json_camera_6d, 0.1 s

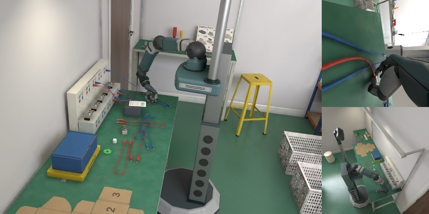R -78 -33 2231, -19 97 -17, 97 17 -15, 2, tips 18 33 106, 19 56 107, 6 43 71. Base. Camera 1824, 8 -88 -47
{"arm": {"position": [-0.078, -0.033, 2.231], "rotation": [0.120, 0.192, 0.974, 0.974, 0.167, -0.153], "gripper": 0.002, "thumb": [0.018, 0.033, 0.106], "index": [0.019, 0.056, 0.107], "middle": [0.006, 0.043, 0.071]}, "base": [0.000, 0.000, 0.000]}

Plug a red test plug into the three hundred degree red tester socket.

{"arm": {"position": [-0.078, -0.036, 2.229], "rotation": [0.118, 0.193, 0.974, 0.974, 0.166, -0.151], "gripper": 0.000, "thumb": [0.019, 0.047, 0.099], "index": [0.022, 0.041, 0.098], "middle": [0.006, 0.043, 0.068]}, "base": [0.000, 0.000, 0.000]}
